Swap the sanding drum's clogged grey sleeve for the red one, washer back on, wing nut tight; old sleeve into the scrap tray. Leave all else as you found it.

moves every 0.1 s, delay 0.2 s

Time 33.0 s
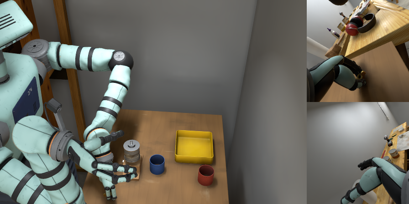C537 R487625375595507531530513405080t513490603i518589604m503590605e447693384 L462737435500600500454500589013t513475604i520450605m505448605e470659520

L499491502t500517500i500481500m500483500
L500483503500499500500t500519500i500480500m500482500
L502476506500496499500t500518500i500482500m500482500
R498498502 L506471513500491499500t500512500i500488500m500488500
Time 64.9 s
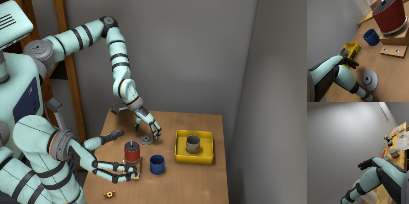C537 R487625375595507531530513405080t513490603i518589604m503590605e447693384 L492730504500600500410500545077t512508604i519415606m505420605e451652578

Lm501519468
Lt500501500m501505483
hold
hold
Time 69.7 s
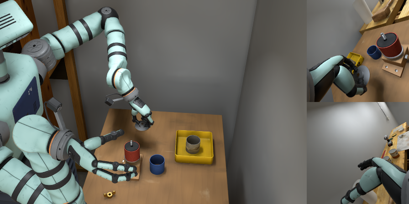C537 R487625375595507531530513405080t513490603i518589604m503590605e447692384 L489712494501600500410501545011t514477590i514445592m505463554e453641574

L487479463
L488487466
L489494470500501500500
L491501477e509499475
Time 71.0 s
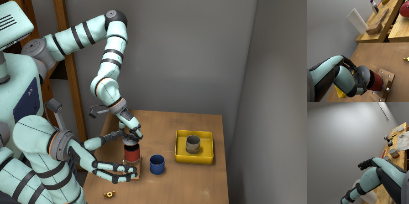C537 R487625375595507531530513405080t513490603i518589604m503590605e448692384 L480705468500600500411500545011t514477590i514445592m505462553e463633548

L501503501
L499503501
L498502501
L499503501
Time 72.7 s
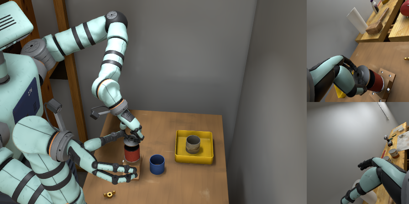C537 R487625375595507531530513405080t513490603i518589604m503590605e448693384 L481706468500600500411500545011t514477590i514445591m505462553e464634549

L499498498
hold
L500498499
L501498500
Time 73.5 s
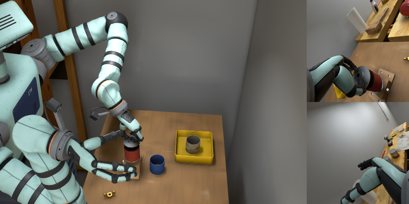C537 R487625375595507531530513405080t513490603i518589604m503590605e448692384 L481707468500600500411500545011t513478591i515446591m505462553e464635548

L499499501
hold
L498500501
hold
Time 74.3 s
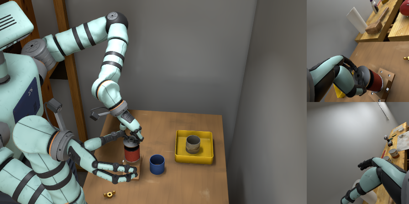C537 R487625375595507531530513405080t513490603i518589604m503590605e448692384 L481707468500600500411500545011t513478591i515446591m505462553e464635548

L499509501
L499509501
L499506501
L499503501
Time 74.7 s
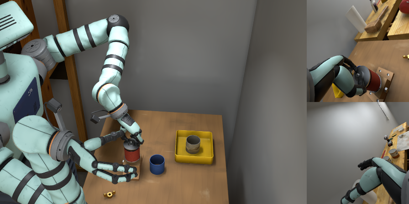C537 R487625375595507531530513405080t513490603i518589604m503590605e448692384 L481711468500600500411500545011t513478591i515446591m505462553e465637548

hold
hold
hold
Lt501495498i501505498
Lt500499500i500501500
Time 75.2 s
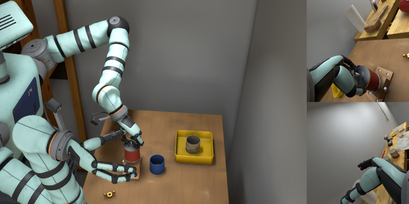C537 R487625375595507531530513405080t513490603i518589604m503590605e448693384 L481712468500600500411500545011t513478591i515446591m505462553e465639547

Lt500501500i500499500
L499500500t500502500i500498500
Lt500503500i500497500
L499499500t499504500
L499493501t499509500i498490500m500501504
L499486500t499515502i497482501m500502506
L496482497500502500500t500511501i498487501m500501507
L493482492500505500500t500505501i499493501m500500505
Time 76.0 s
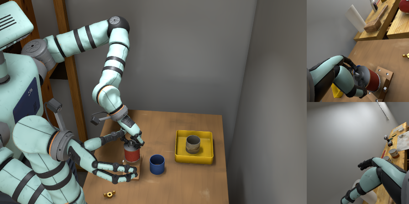C537 R487625375595507531530513405080t513490603i518589604m503590605e448693384 L481711468500600500411500545018t512483591i515441591m505462553e465638548

L488493482500509500500t501500500m500500504
L483507473500513500500i500501500
L480517468500517500500m500500502
L479521467500518500500
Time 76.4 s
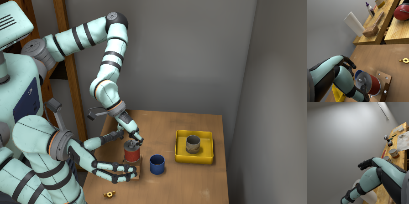C537 R487625375595507531530513405080t513490603i518589604m503590605e448692384 L478706463500600500415500552034t512493592i512429593m505463560e465635545

L479522468499518500500e507523474
L480523470499518500500e505522475
L482522474499516500500
L485520478499513500500
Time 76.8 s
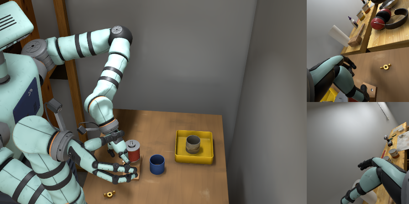C537 R487625375595507531530513405080t513490603i518589604m503590605e448692384 L470715449500600501431499573033t513492592i513429592m505463562e469643533

L488518483499511500500
L491515488499509500500
L494511494499507500500
L497507498499504500500
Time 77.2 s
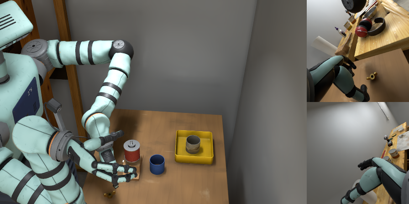C537 R487625375595507531530513405080t513490603i518589604m503590605e447693384 L464725438500600501448499585033t513492592i513429592m505463562e470652524

hold
hold
L499499501500500500500
hold
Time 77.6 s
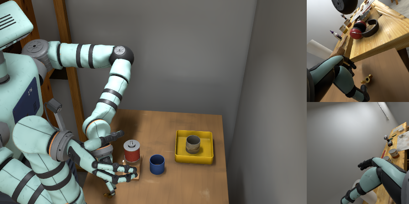C537 R487625375595507531530513405080t513490603i518589604m503590605e447693384 L462729436500600500454500589033t513492592i513429592m505463562e470656523

hold
Lt500501503i501498504m500500504
Lt501506508i502492510m499497518
L499498501t502512511i504486512m499479536
Lt500516508i504487508m500459537
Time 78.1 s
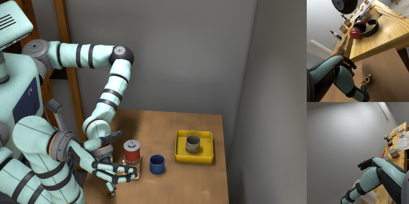C537 R487625375595507531530513405080t513490603i518589604m503590605e447693384 L462729436500600500454500589033t513492592i513429593m505463563e470656523

Lt500512504i505491502m501451525
Li504496500m501464510
Lt499503500m501480501
hold
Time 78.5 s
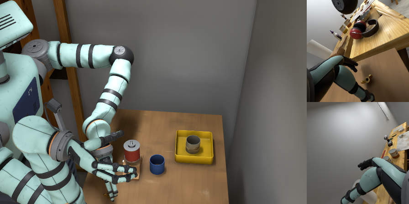C537 R487625375595507531530513405080t513490603i518589604m503590605e447693384 L462729436500600500454500589078t513508603i518413604m505423605e470656523

hold
L499505501500502500500t500496501i500503501m500501500
L499511501500505500500t500489501i500509501m500507500
L499513501500505499500t500484501i500514501m500512500
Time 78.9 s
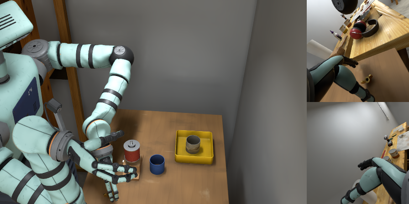C537 R487625375595507531530513405080t513490603i518589604m503590605e447693384 L462729436500600500454500589081t512511603i520411604m505410605e470656523

L499512502500504499500t500487500i500512500m500512500
L499509501500504500500t500488500i501510500m500512500
L499507501500503500500t500488500i501511500m500512500
L499505501500502500500t500486500i500512500m500512500
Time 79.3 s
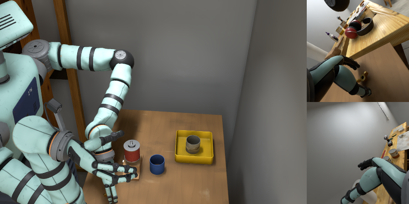C537 R487625375595507531530513405080t513490603i518589604m503590605e447693384 L463734436500600500460500592062t513496605i519424606m505421605e470660523

L499502501i500511500m500512500
L499500501t500497500i500505500m500510500
Lt500498500i500505500m500505500
Lt500501500i500502500m500500499
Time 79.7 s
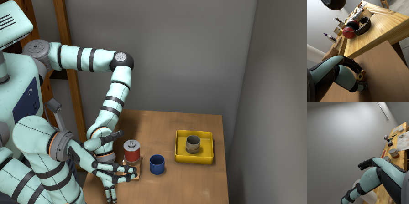C537 R487625375595507531530513405080t513490603i518589604m503590605e447693384 L463737436500600500464500593032t513482605i520437606m505436605e470662523

Lt501494499i499505499m500501499
Lt501492499i499506499m500503499
Lt501490498i499506499m500505499
Lt500492498i500505499
Lt500493498i500505499m500504499
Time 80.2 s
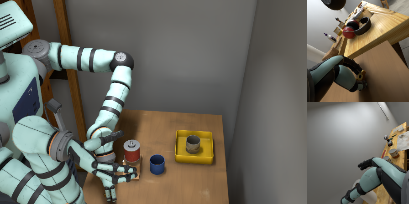C537 R487625375595507531530513405080t513490603i518589604m503590605e447693384 L463737436500600500463500593025t513478604i520442605m505440604e470662523

Lm500503500
Lt500498500i500502500
L499497501t500500501
L499492501500501500500t500499500i500502500
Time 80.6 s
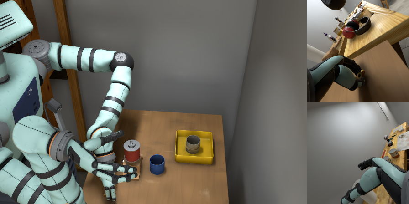C537 R487625375595507531530513405080t513490603i518589604m503590605e447693384 L463737436500600500463500593013t513471602i520447604m505445604e470662523

L499484501t500498500m500502500
L500474503500503500500t500496499i500502500
L502466506500505500500i500502500m500502500e499466505
L505458511500507500500t500495499i500503500m500503500e497457513
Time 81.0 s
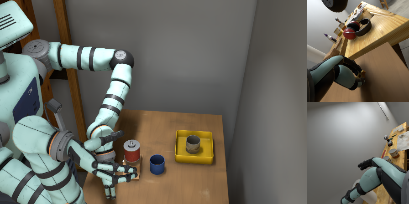C537 R487625375595507531530513405080t513490603i518589604m503590605e447693384 L463734436500600500464500593013t513472603i520447605m505445604e470659523

L508453517500508500500m500503499e494454521
Re499500499 L512454524500508500500t501494498i499504499m500504499e490455526
L516457530500509501500e488463532
L519463534500509501500t501492498i499505499m500505499
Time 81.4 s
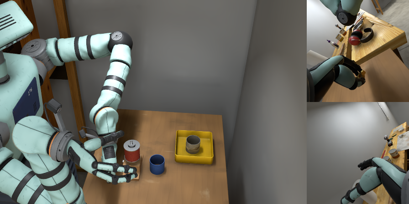C537 R487625375595507531530513406080t513490603i518589604m503590605e447693384 L465717440500600500474500596011t513471603i520448605m506446605e469641529

L521470537500508500500
L520479537500507500500
L518487534500507501500m499505498
L514497527501506501500t501491497
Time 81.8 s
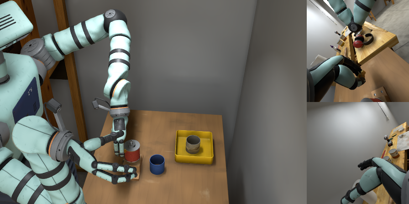C537 R487625375595507531530513406080t513490603i518589604m503590605e447693384 L472702452501600500485500599010t513471603i520449605m506447605e463631546

L510505520501504500500
L506508511
L501507504500501500500
L499504501
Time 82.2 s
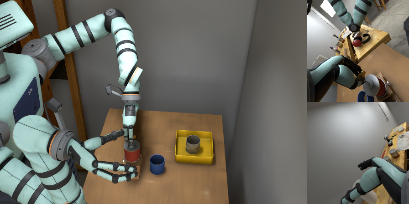C537 R487625375595507531530513405080t513490603i518589604m503590605e447693384 L480699467500600500495500600010t513471604i520449605m505447605e461636558

hold
hold
hold
L498501501
L497502502
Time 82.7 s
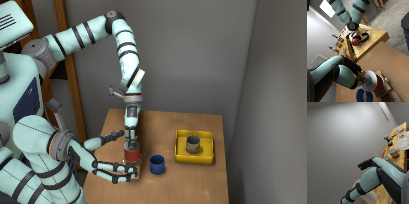C537 R487625375595507531530513405080t513490603i518589604m503590605e448693384 L480702468500600500496500600010t513471604i520449605m505447605e461638558

L497503502
L498503501
L499503500
L499502500
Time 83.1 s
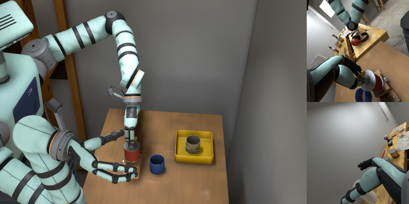C537 R487625375595507531530513405080t513490603i518589604m503590605e448693384 L480703468500600500496500600010t513471604i520449605m505447605e461639559

hold
hold
hold
L499501501
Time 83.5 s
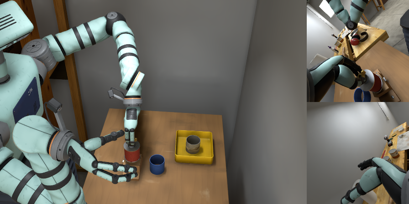C537 R487625375595507531530513405080t513490603i518589604m503590605e448693384 L480704468500600500496500600010t513471604i520449605m505447605e462640559

L499502501
L499501500
hold
hold
L500498500t500493498m500504499
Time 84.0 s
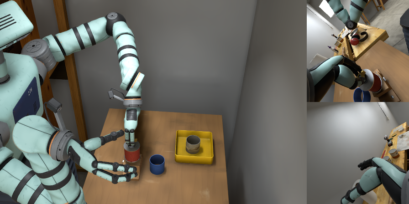C537 R487625375595507531530513405080t513490603i518589604m503590605e448693384 L480705468500600500496500600010t513471604i520449605m505447605e462640559

L500497499t500498500i500501500m500501500
L500498499t500501500i500499500m500499500
Lt500501500i500498500m500498500
L500499499t500501500i500498500m500497500
Lt500501500i500497500m500497500
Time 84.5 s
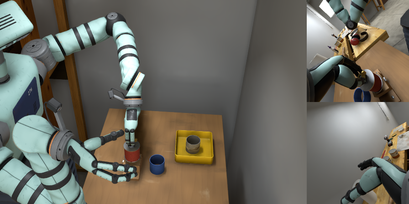C537 R487625375595507531530513405080t513490603i518589604m503590605e447693384 L480705468500600500496500600012t514472604i520449606m505447605e462640558

L499499497t499505500i500493500m500494500
L499499495t499513500i500488500m500489500
L500499491t498520499i500484500m500485500
L502499488t498522498i500486500m500487500
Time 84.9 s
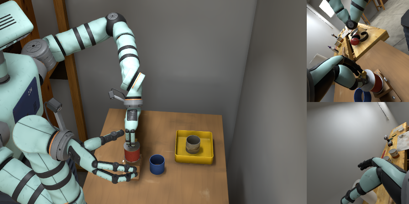C537 R487625375595507531530513405080t513490603i518589604m503590605e447693384 L480705467500600500496500600019t514476604i520445606m505443605e462640558

L508499491500497500500t499519498
L513499494500493500500t500505500
L512498491500492500500t500497501e503494486
L509498485500492499500t500493501
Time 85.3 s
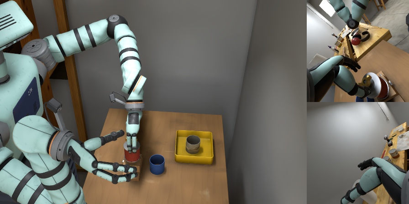C537 R487625375595507531530513405080t513490603i518589604m503590605e448693384 L482705463500600500495500600053t512495604i520430606m505429605e464640554

L501498481500492499500
L491499481500492499500
L482499488500492499500t501494501
L477498498499492500500t503494501
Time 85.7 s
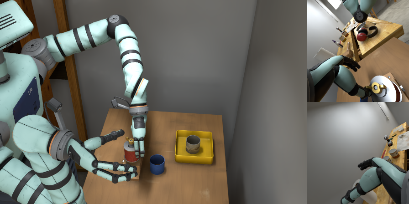C537 R487625376595507531530513405080t513490603i518589604m503590605e447693384 L487705457500600500482499598058t512498604i520428606m505427605e465637546

L479498512499492500500t504495501
L486498522500492500500t505497500e492487514
L499499526500492500500t504500500e493493517
L512500525500492500500t503503500
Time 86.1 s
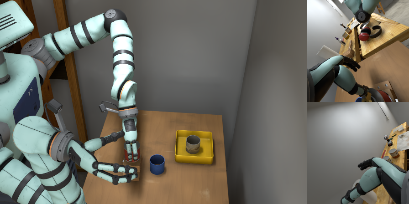C537 R487625375595507531530513405080t513490603i518589604m503590605e447693384 L479705456500600500470500595051t510491605i520428606m505427605e463629544

L521500516500492500500t501505500
L526500504500492500500t498506500
L523500491500492500500t495505500
L516499481500492500500t493502500
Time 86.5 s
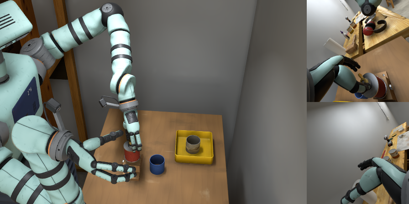C537 R487625375595507531530513405080t513490603i518589604m503590605e447693384 L483705465500600500458500591050t518490605i520428606m505427605e461627550

L503498477500492499500t493498500
L491498479500492499500t496495500
L481498488500492499500t499494500
L475498498500492499500t502494500
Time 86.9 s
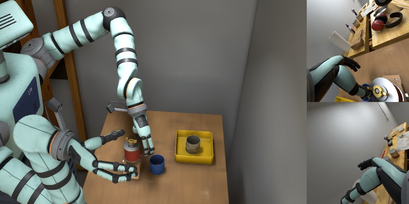C537 R487625376595507531530513405080t513490603i518589604m503590605e447693384 L490705459500600500447500585059t512499604i520428606m505427605e463628542

L478498511500492500500t504495500
L485499522499492500500t505499500
L497500527500492500500t505502500e495497519
L510500526500492500500t504505501
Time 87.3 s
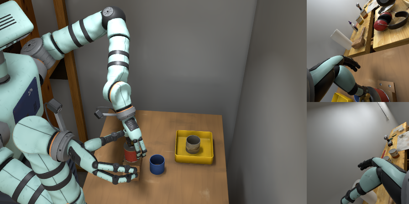C537 R487625375595507531530513405080t513490603i518589604m503590605e447693384 L483705457500600500437500578050t509490604i520428606m505427605e462626541

L520499517500492500500t501505500
L525499506500492500500t498505500
L523499493500492500500t495503500
L517499483500493500500t494499500
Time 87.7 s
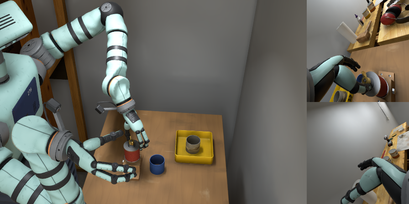C537 R487625375595507531530513405080t513490603i518589604m503590605e447693384 L486705466500600500428500569052t518492605i520428606m505427605e461625547

L504499479500493499500t495496500
L491499479500492499500t497494500
L481498487500492499500t500493501
L475498498500492499500t503494501
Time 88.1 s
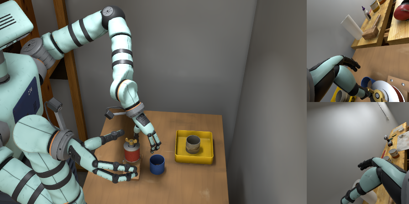C537 R487625376595507531530513405080t513490603i518589604m503590605e447693384 L493706461500600500420500560059t511499604i520428606m505427605e463626540

L477499511500492500500t505497501e496491500
L483499522500492500500t506500500
L495499527500492500500t505503500
L508499526500492500500t502505500
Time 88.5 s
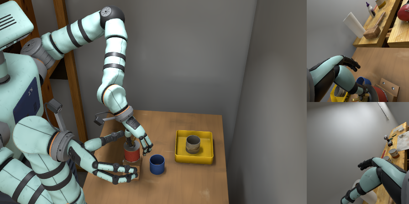C537 R487625375595507531530513405080t513490603i518589604m503590605e447692384 L485706459500600500413500550049t510489605i520428606m505427605e462623535

L519500519500492500500t499506500
L525500509500492500500t495505500
L523499495500492500500t493501500
L516499484500492500500t494497500
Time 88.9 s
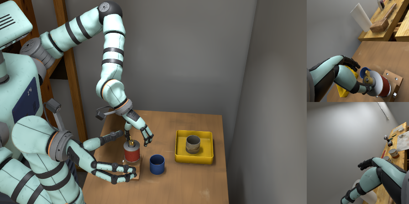C537 R487625375595507531530513405080t513490603i518589604m503590605e447693384 L487706469500600500408500538054t519494605i520428606m505427605e461622542

L504498479500492499500t496495500
L491498479500492499500t500494500
L481498487500492499500t502494500
L475498498500492500500t505496500e494489483
